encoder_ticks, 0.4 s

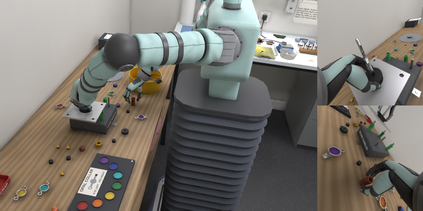R joints 21 36 -55 111 35 -69 52, 364 -77 29, 0 0 -100, 82 57 0, 30, tips 13 18 105, 20 61 105, 6 61 105. L joints 89 60 -124 95 41 7 90, 497 187 143, -16 -42 -89, -94 35 0, 41, tips 13 -14 105, 20 -67 105, 5 -67 105. Torso joints 342. Base. Camera 99 1081 822, 10 -82 -57, -98 -17 7
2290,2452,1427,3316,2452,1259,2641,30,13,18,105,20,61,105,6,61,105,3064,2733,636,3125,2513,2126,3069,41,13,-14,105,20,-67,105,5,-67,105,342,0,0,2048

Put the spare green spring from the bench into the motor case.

2311,2465,1451,3372,2511,1185,2666,31,13,18,105,20,62,105,6,61,105,3066,2734,635,3126,2513,2126,3069,26,16,-48,94,19,-49,102,5,-50,100,342,0,0,2048
